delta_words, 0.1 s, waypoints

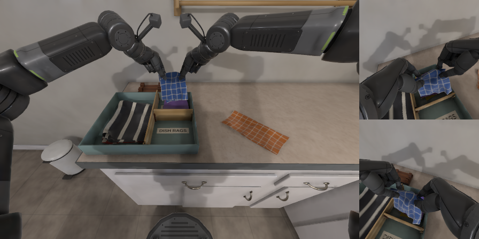R 7 219 491, -49 87 0, -1 0 100, 0, tips 16 40 124, 16 55 125, 7 45 62, -10 43 56, -22 42 50. L -64 219 491, 45 90 0, 0 0 -100, 0, tips 17 -40 124, 16 -56 125, 7 -45 63, -10 -43 56, -22 -42 51. Base. Head 0 42. Camera 435, 0 69 72, 100 0 0

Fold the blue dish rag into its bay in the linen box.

R down 20 near 5 tipaway 0t501508497i501493497m500500500r501499502l501500500 L down 20 near 5 ccw 1t500494498i501508497m500501501r500500500l500500500 B500501500 E500496
